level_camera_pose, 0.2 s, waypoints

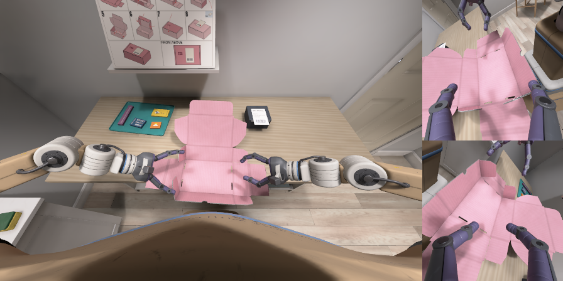R 130 507 207, -77 57 26, -20 -62 76, 50, tips 0 -34 146, 0 33 147. L -128 497 196, 75 65 12, -18 37 -91, 126, tips 0 75 146, 0 -74 147. Base. Head 0 56. Camera 1473, 0 83 56, 100 0 0
R533627302423557526480438576050t500500500i500500500 L468624299575565512482537409126t500500500i500500500 B500500500 E500500

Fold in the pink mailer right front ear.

R540628295416551519467425558050 L473625292571570511502513401126
